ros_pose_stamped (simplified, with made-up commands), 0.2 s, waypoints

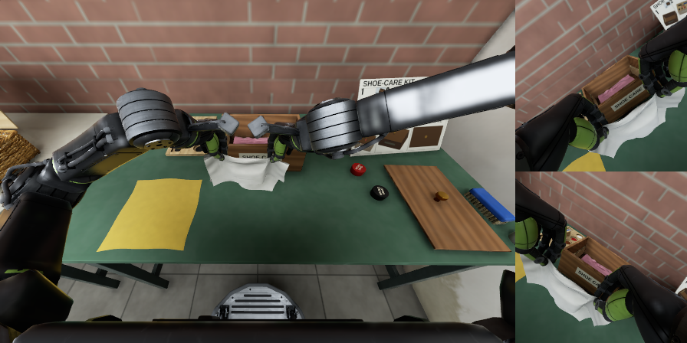R 429 -40 208, 10 19 -98, 99 12 12, 0, tips 16 41 122, 21 56 125, 4 56 125, -13 52 121, -27 55 109. L 430 96 215, 10 -13 -99, -99 11 -12, 0, tips 16 -41 123, 21 -55 125, 4 -54 125, -12 -50 121, -27 -52 109. Base. Head 0 49. Camera 100 1 526, 66 0 -75, 0 -100 0
right_pose: {position: {x: 0.4285, y: -0.0401, z: 0.2084}, orientation: {x: -0.654, y: -0.749, z: -0.105, w: 0.028}}
right_gripper: {position: 0.0000}
right_thumb: {thumb_x: 0.0162, thumb_y: 0.0415, thumb_z: 0.1225}
right_index: {index_x: 0.0211, index_y: 0.0561, index_z: 0.1246}
right_middle: {middle_x: 0.0039, middle_y: 0.0561, middle_z: 0.1246}
right_ring: {ring_x: -0.0126, ring_y: 0.0524, ring_z: 0.1213}
right_little: {little_x: -0.0272, little_y: 0.0547, little_z: 0.1090}
left_pose: {position: {x: 0.4302, y: 0.0965, z: 0.2151}, orientation: {x: 0.663, y: -0.744, z: 0.084, w: 0.005}}
left_gripper: {position: 0.0000}
left_thumb: {thumb_x: 0.0157, thumb_y: -0.0408, thumb_z: 0.1228}
left_index: {index_x: 0.0210, index_y: -0.0552, index_z: 0.1247}
left_middle: {middle_x: 0.0044, middle_y: -0.0538, middle_z: 0.1245}
left_ring: {ring_x: -0.0122, ring_y: -0.0504, ring_z: 0.1214}
left_little: {little_x: -0.0271, little_y: -0.0521, little_z: 0.1094}
base: {forward: 0.0000, left: 0.0000, turn_left: 0.000}
head: {pan: 0.001, tilt: 0.852}

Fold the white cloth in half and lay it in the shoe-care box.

right_pose: {position: {x: 0.4306, y: -0.0357, z: 0.2046}, orientation: {x: -0.652, y: -0.744, z: -0.134, w: 0.054}}
right_gripper: {position: 0.0006}
right_thumb: {thumb_x: 0.0161, thumb_y: 0.0432, thumb_z: 0.1219}
right_index: {index_x: 0.0210, index_y: 0.0543, index_z: 0.1241}
right_middle: {middle_x: 0.0039, middle_y: 0.0560, middle_z: 0.1246}
right_ring: {ring_x: -0.0126, ring_y: 0.0523, ring_z: 0.1213}
right_little: {little_x: -0.0270, little_y: 0.0547, little_z: 0.1090}
left_pose: {position: {x: 0.4323, y: 0.0957, z: 0.2219}, orientation: {x: 0.663, y: -0.746, z: 0.061, w: -0.014}}
left_thumb: {thumb_x: 0.0164, thumb_y: -0.0523, thumb_z: 0.1185}
left_index: {index_x: 0.0204, index_y: -0.0470, index_z: 0.1216}
left_middle: {middle_x: 0.0038, middle_y: -0.0512, middle_z: 0.1231}
left_ring: {ring_x: -0.0122, ring_y: -0.0509, ring_z: 0.1213}
left_little: {little_x: -0.0270, little_y: -0.0521, little_z: 0.1094}
base: {forward: 0.0000, left: -0.0001, turn_left: 0.000}
